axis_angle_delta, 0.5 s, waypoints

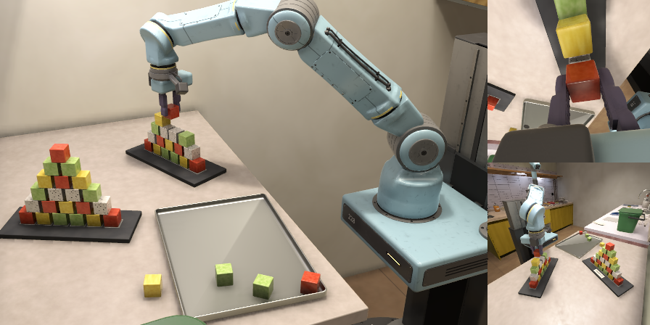R 576 -334 1033, 0 0 -100, -90 -44 0, 30. Base. Camera 865 959 1543, -32 -83 -45, -93 36 0

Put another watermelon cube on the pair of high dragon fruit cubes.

position: 0.1 0.0 -3.0; rotation: 0.63 0.74 -0.21 0.1; gripper: 4.7
